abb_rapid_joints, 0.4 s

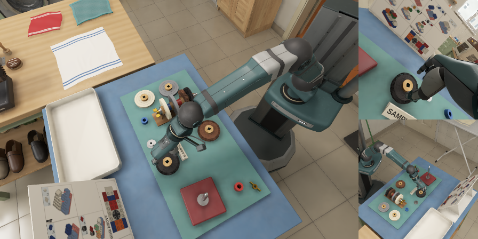R joints 20 36 68 38 3, 723 -219 942, 2 3 -100, 92 -38 0, 40, tips 15 9 125, 16 83 126, 6 43 74. Torso joints 468. Base. Camera 820 -23 1647, -31 -34 -89, -67 74 -4
MoveAbsJ [19.7,36.2,68.4,38.2,3.4], vmax, fine, tool0;
g_MoveTo 39.7;
Set_thumb [15.4,8.7,124.8];
Set_index [15.7,83.4,125.6];
Set_middle [6.1,43.4,74.1];
Set_torso [467.9];
Set_base [0.0,0.0,0.0];

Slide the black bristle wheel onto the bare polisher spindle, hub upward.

MoveAbsJ [19.6,36.6,69.5,36.8,3.9], vmax, fine, tool0;
g_MoveTo 36.7;
Set_thumb [15.4,12.3,124.3];
Set_index [15.7,78.3,125.1];
Set_middle [6.1,43.4,73.6];
Set_base [-0.1,0.0,0.0];
